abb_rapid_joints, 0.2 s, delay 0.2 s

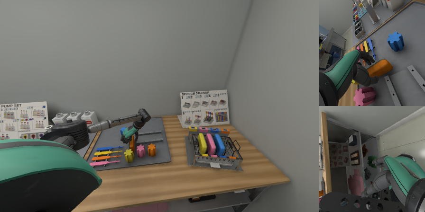R joints -50 -10 30 82 112 -61 -14, 73 -222 701, 55 83 -9, 57 -45 -69, 96, tips 15 -12 123, 21 106 124, 4 106 125, -13 107 122, -28 104 102. L joints 50 58 -62 78 53 -109 149, 412 481 873, 0 0 -100, 69 -73 0, 46, tips 14 -17 124, 24 -77 125, 7 -77 126, -10 -40 66, -22 -39 59. Torso joints 337. Base. Head 32 28. Camera 96 48 1420, 73 47 -50, 53 -85 -2
T_ROB_R: MoveAbsJ [-49.7,-9.6,30.0,81.6,111.6,-61.1,-14.5], vmax, fine, tool0;
T_ROB_R: g_MoveTo 96.0;
T_ROB_R: Set_thumb [15.0,-12.1,123.0];
T_ROB_R: Set_index [21.1,105.7,124.2];
T_ROB_R: Set_middle [4.0,106.4,125.3];
T_ROB_R: Set_ring [-12.5,106.7,121.6];
T_ROB_R: Set_little [-28.2,104.4,102.2];
T_ROB_L: MoveAbsJ [49.8,58.4,-61.5,77.8,52.5,-108.9,148.6], vmax, fine, tool0;
T_ROB_L: g_MoveTo 45.8;
T_ROB_L: Set_thumb [14.5,-16.5,124.0];
T_ROB_L: Set_index [24.1,-77.4,125.3];
T_ROB_L: Set_middle [6.7,-77.2,125.5];
T_ROB_L: Set_ring [-10.2,-40.0,66.1];
T_ROB_L: Set_little [-21.7,-39.5,59.2];
Set_torso [337.4];
Set_base [0.0,0.0,0.0];
Set_head [32.1,28.0];

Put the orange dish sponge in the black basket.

T_ROB_R: Set_thumb [14.9,-12.0,123.1];
T_ROB_R: Set_index [21.1,105.6,124.3];
T_ROB_R: Set_middle [3.9,106.3,125.3];
T_ROB_R: Set_ring [-12.6,106.7,121.6];
T_ROB_R: Set_little [-28.2,104.3,102.2];
T_ROB_L: g_MoveTo 17.2;
T_ROB_L: Set_thumb [14.6,-31.3,124.0];
T_ROB_L: Set_index [24.1,-61.3,125.4];
T_ROB_L: Set_middle [6.7,-61.2,124.9];
T_ROB_L: Set_ring [-10.3,-40.7,65.3];
T_ROB_L: Set_little [-21.5,-39.5,59.3];
Set_base [0.0,0.1,0.0];
Set_head [31.9,28.0];
